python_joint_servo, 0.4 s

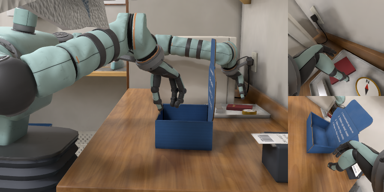R joints 64 74 -32 121 106 -78 38, 499 -179 132, 6 6 -100, 71 70 8, 29, tips 13 18 104, 18 60 105, 4 60 105. L joints 99 44 -95 33 94 -79 125, 758 399 63, 30 -6 -95, -20 -98 0, 79, tips 13 7 104, 18 -85 105, 3 -85 105. Torso joints 178. Base. Camera 546 -1027 298, -12 98 -17, 99 12 0
right.servo_j([1.124, 1.300, -0.563, 2.106, 1.849, -1.361, 0.656])
right.gripper.move(0.029)
right.move_thumb(0.013, 0.018, 0.104)
right.move_index(0.018, 0.060, 0.105)
right.move_middle(0.004, 0.060, 0.105)
left.servo_j([1.729, 0.776, -1.654, 0.579, 1.637, -1.381, 2.186])
left.gripper.move(0.079)
left.move_thumb(0.013, 0.007, 0.104)
left.move_index(0.018, -0.085, 0.105)
left.move_middle(0.003, -0.085, 0.105)
torso.move(0.178)
base.move(0.000, 0.000, 0.000)

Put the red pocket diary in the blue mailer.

right.move_middle(0.004, 0.061, 0.105)
left.servo_j([1.679, 0.743, -1.648, 0.534, 1.606, -1.327, 2.172])
